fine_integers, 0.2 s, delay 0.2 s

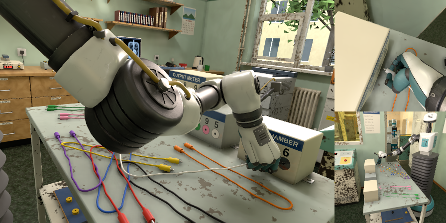R 436 -616 828, 54 8 -84, -56 -71 -42, 2, tips 19 34 106, 18 57 108, 6 46 62, -10 43 55, -22 42 50. Base. Camera -163 -525 1109, 93 25 -27, 28 -96 8
43561,-61612,82803,-25755,10214,-7078,204,1871,3414,10617,1844,5666,10819,635,4571,6189,-1030,4344,5514,-2182,4186,5047,0,0,0

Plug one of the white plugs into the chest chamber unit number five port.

44463,-62342,82783,-25590,10801,-6973,0,2051,4579,10077,2138,4456,10107,637,4567,6126,-1055,4326,5519,-2136,4172,5079,-2,-1,0
